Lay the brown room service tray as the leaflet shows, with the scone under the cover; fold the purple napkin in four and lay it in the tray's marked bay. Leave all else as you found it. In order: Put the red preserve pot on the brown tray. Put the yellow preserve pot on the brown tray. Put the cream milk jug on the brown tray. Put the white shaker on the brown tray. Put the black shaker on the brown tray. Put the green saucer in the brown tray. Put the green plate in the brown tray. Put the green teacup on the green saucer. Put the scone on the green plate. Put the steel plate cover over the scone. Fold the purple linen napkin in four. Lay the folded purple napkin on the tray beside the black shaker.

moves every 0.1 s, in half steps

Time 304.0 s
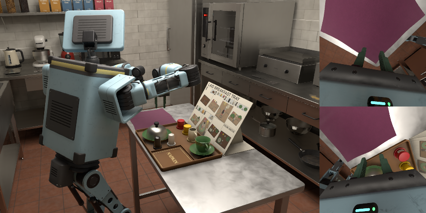C521 R496656645500600505600500506038e535588576 L464662684500600500429500430038e389613703

hold
hold
hold
R492510507498490499500 L508502511500508500500
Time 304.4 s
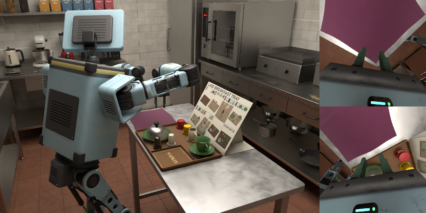C521 R496656646500600505600500507038e535588577 L464662684500600500428500430038e389613703

R483522516496480498500 L515506520500518500500
R474532527496472500500 L522508533500526500500
R472536531496468500500 L528510540500532500500
R475532526496470500500 L530510543501536498500
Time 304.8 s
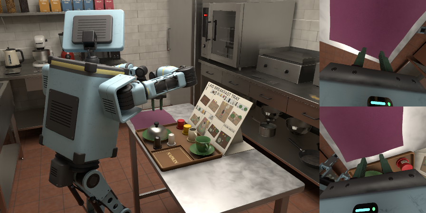C521 R490663651499600501596500528038e532592585 L469664691500600499415499447038e392613702

R482524518496478498500 L529508541503534499500
R490512511498488499500 L524506534502528501500
R496504505 L518504522500520500500
L509504513501510498500
